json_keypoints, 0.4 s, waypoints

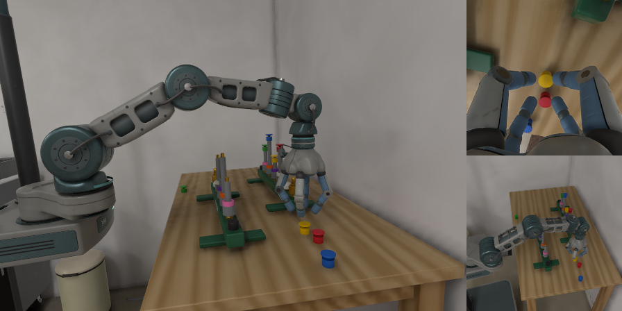R 695 -130 895, -1 1 -100, 81 -59 -2, 42, tips 0 -31 157, 31 0 157, 0 31 157, -30 0 157. Base. Camera 369 -731 1150, 23 96 -16, 97 -24 -6
{"arm": {"points": [696.3, -131.0, 1015.1, 669.6, -111.6, 895.7, 719.8, -148.2, 894.6], "thumb": [0.0, -30.6, 157.5], "index": [30.6, 0.0, 157.4], "middle": [0.0, 30.6, 157.3], "ring": [-30.5, 0.0, 157.4]}, "base": [0.0, 0.0, 0.000]}

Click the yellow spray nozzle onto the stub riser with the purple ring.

{"arm": {"points": [697.1, -132.3, 1000.0, 671.3, -113.1, 880.3, 721.6, -149.8, 879.8], "thumb": [0.0, -31.3, 157.4], "index": [31.3, 0.0, 157.4], "middle": [0.0, 31.1, 157.4], "ring": [-31.0, 0.0, 157.5]}, "base": [0.0, 0.0, 0.001]}
